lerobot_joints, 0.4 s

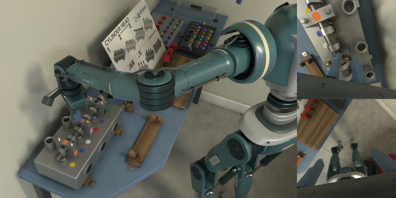R joints 120 32 -87 112 -59 97 -98, 342 -86 416, 0 0 -100, 0 -100 0, 110. L joints 72 103 -89 78 98 -74 -110, 253 681 168, 0 0 -100, 99 12 0, 23. Torso joints 476. Base. Camera -415 815 942, 59 -37 -72, -47 -88 7
{"right_j1.pos": 119.9, "right_j2.pos": 32.3, "right_j3.pos": -87.3, "right_j4.pos": 112.3, "right_j5.pos": -59.3, "right_j6.pos": 96.9, "right_j7.pos": -97.5, "right_grip.pos": 100, "left_j1.pos": 71.7, "left_j2.pos": 103.0, "left_j3.pos": -89.3, "left_j4.pos": 77.8, "left_j5.pos": 98.0, "left_j6.pos": -74.1, "left_j7.pos": -109.6, "left_grip.pos": 21, "t1.pos": 476.5, "forward.pos": 0.0, "left.pos": 0.0, "turn_left.pos": 0.0}

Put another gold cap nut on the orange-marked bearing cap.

{"right_j1.pos": 120.0, "right_j2.pos": 32.3, "right_j3.pos": -87.3, "right_j4.pos": 112.2, "right_j5.pos": -59.3, "right_j6.pos": 97.0, "right_j7.pos": -97.5, "right_grip.pos": 100, "left_j1.pos": 75.3, "left_j2.pos": 105.7, "left_j3.pos": -84.8, "left_j4.pos": 84.7, "left_j5.pos": 94.9, "left_j6.pos": -81.3, "left_j7.pos": -100.2, "left_grip.pos": 21, "t1.pos": 475.8, "forward.pos": 0.0, "left.pos": -0.2, "turn_left.pos": 0.0}
